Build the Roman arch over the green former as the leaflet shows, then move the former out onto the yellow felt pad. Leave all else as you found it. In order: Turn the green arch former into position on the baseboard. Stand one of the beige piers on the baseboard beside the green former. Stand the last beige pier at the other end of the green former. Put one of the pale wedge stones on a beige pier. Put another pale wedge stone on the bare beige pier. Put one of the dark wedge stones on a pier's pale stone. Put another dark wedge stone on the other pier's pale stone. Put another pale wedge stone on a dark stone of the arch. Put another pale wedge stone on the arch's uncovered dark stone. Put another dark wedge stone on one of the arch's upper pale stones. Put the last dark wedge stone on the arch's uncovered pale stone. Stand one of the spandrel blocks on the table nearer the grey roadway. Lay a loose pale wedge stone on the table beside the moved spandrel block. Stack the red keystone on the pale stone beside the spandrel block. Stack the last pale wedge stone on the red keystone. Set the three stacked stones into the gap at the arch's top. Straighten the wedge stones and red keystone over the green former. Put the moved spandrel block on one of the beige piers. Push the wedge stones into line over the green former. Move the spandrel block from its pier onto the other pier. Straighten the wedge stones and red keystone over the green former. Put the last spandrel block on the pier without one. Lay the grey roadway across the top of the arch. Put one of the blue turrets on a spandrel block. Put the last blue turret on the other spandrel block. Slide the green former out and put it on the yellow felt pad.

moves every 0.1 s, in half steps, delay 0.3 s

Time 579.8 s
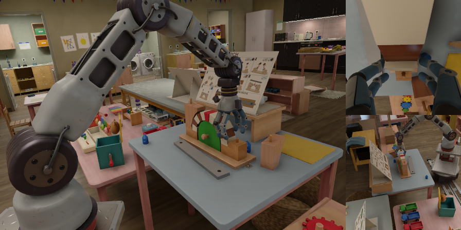C518 R550584455505600494586498550069t518457647i518542647m482543647r482458647e483476408

R493482508492502493500
R497490503495502496500
hold
hold
hold
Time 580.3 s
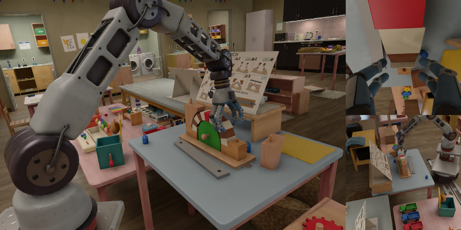C518 R549579457511598486587498549069t518457647i518542647m482543647r482458647e479475410

hold
hold
hold
hold
hold
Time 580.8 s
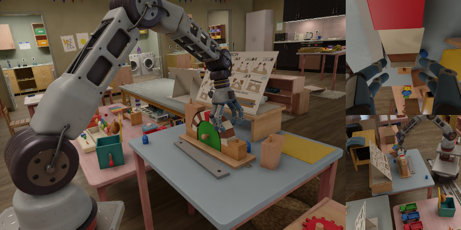C518 R549579457511598486587497549069t518457647i518542647m482543647r482458647e479475410

hold
hold
hold
hold
hold
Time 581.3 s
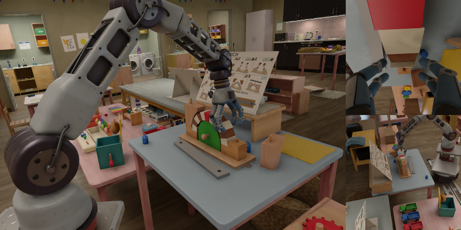C518 R549579457511598486587497549069t518457647i518542647m482543647r482458647e479475410

hold
R500500500494500498500t500502500i500498500m500498500r500502500
R500498500490500497500t500505500i500495500m500495500r500505500
R498498499491500495500t500508500i500492500m500491500r500509500
R500498500493500496500t500510500i500490500m500489500r500511500
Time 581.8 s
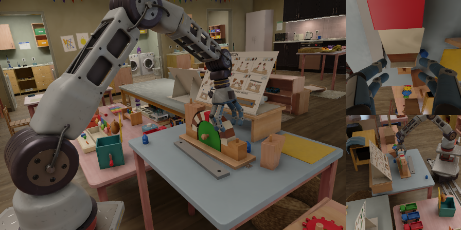C518 R549579457511598485587498549069t518458647i518542647m482542647r482458647e479475411

R500498500494500498500t500511500i500489500m500489500r500511500
R500500500t500504499i500494499m500495499r500505499
Rt500511497i500484496m500484496r500516496
Rt500519494i500473491m500475492r500525492
R499500502t500522493i500469489m500473490r500527490
